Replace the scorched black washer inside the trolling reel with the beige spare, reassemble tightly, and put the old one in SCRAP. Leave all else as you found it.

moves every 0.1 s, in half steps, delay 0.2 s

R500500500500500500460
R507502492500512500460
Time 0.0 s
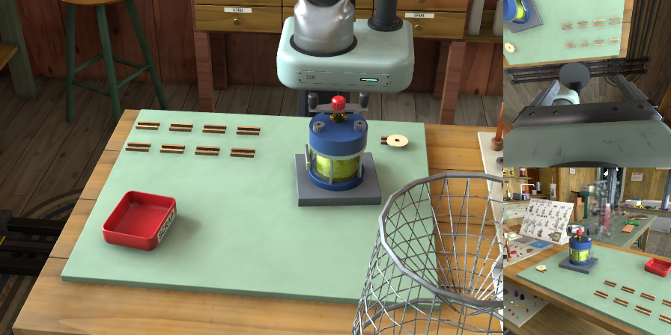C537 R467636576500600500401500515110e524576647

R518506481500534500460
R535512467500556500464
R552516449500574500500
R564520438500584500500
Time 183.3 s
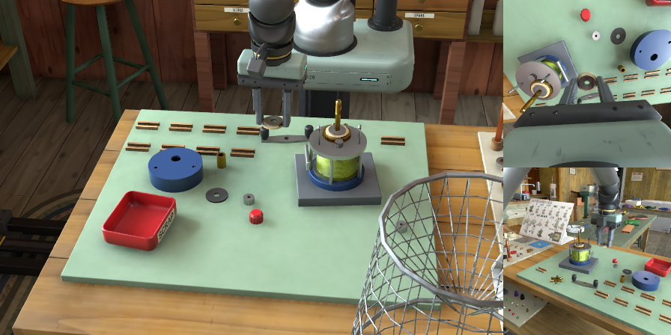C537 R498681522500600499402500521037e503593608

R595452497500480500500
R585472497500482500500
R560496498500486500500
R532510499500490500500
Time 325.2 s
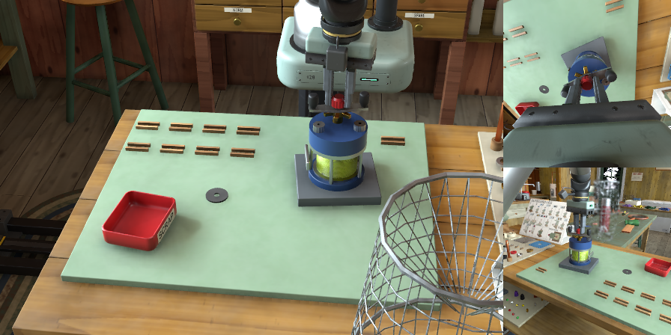C537 R525674522500600500593500464022e504593607

R500500500500604500500
R500500500500604500500
R500500500500602500500
R500500500500602500500
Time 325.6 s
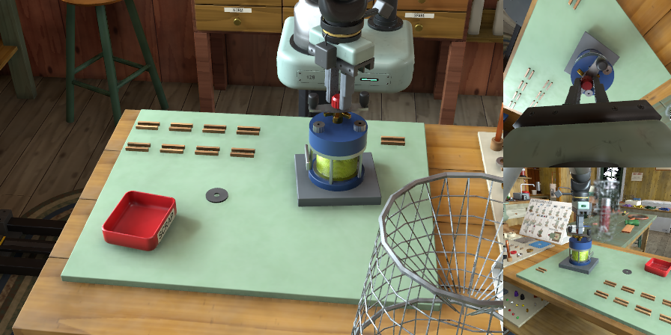C537 R525674522500600500552500415022e509592608

R500500500500602500500
R500500500500604500500
R500500500500604500500
R500500500500602500500
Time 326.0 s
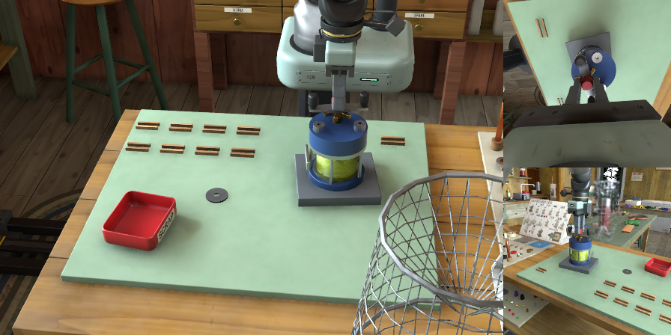C537 R525674522500600500468500405022e515590608

R500500500500602500500
R500500500500604500500
R500500500500604500500
R500500500500602500500
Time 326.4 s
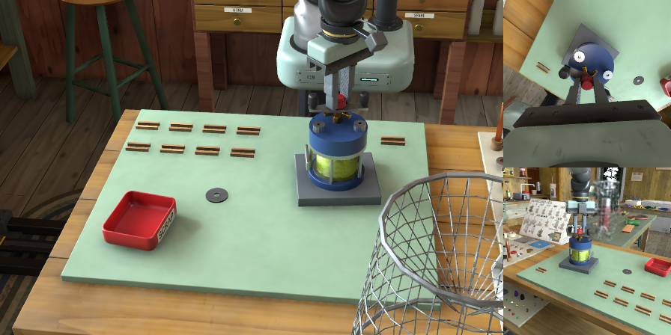C537 R525674522500600500415500447022e519589608

R500500500500602500500
R500500500500604500500
R500500500500604500500e510500500
R500500500500602500500
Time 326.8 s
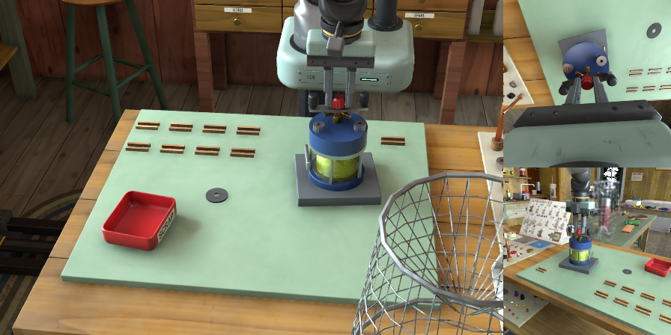C537 R525674522500600500403500523022e523589608

R500500500500604500500
R500500500500604500500
R500500500500602500500
R500500500500604500500
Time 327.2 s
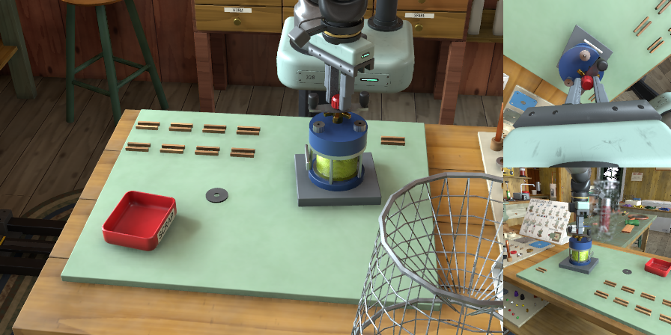C537 R525674522500600500448500586022e526589608

R500500500500604500500
R500500500500602500500
R500500500500604500500
R500500500500604500500
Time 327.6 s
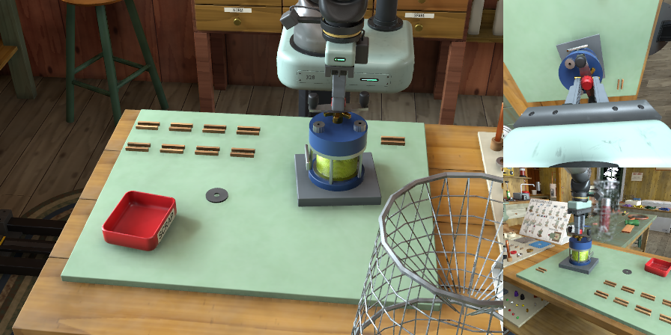C537 R525674522500600500524500597022e530589608

R500500500500596500500
R500500500500560500500
hold
hold
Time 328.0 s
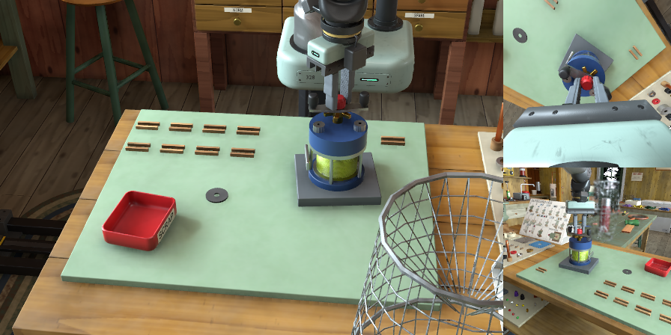C537 R525674522500600500587500548022e535589608

hold
R500498500500500500510
R500498500500500500509
R500500500
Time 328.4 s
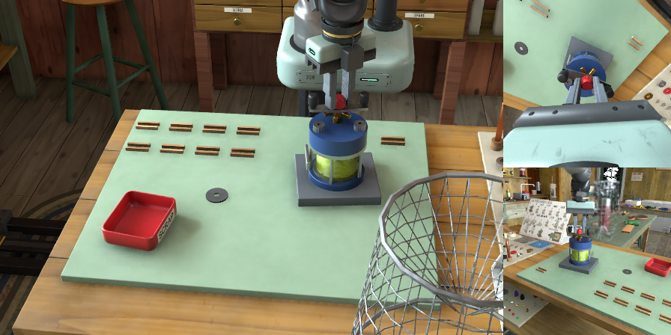C537 R525674522500600500589500545022e535589608

hold
R500500500500474500500
R500500500500430500500
R500500500500400500500
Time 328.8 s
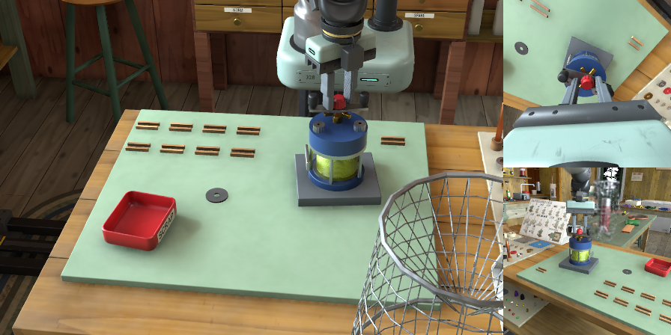C537 R525674522500600500585500552031e534589608

R500500500500390500500
R500500500500388500500
R500500500500388500500
R500500500500388500500
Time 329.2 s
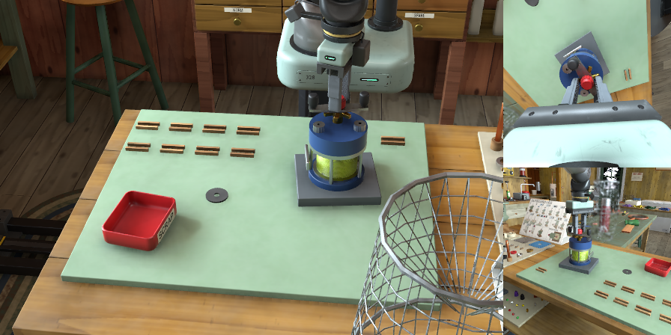C537 R525674522500600500532500595031e532589608

R500500500500390500500
R500500500500390500500
R500500500500388500500
R500500500502388499500e474502499
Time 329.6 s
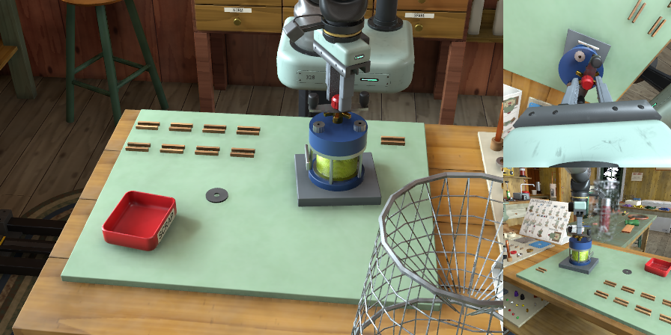C537 R525674522500600500450500587031e528588608

R500502500500390500500
R499502498500390500500
R500500500500388500500
R500500500500388500500
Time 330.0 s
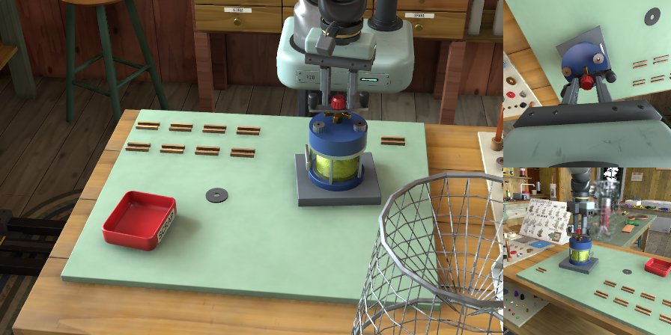C537 R525674522500600500402500520031e523589608

R501500502500390500500
R500500500500390500500
R500500500500388500500
R500500500500388500500
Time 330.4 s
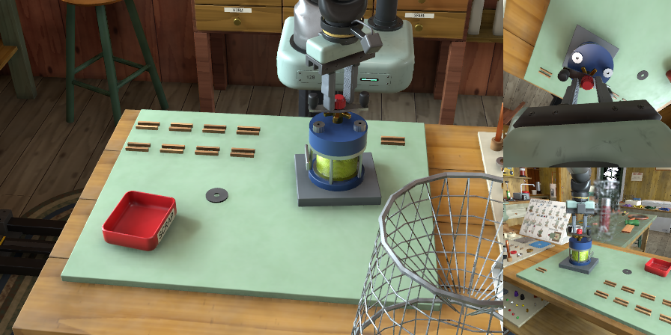C537 R525674522500600500427500432031e517589608

R500500500498390501500
R500500500498390501500e470508500
R500500500500388500500
R497500500500388500500
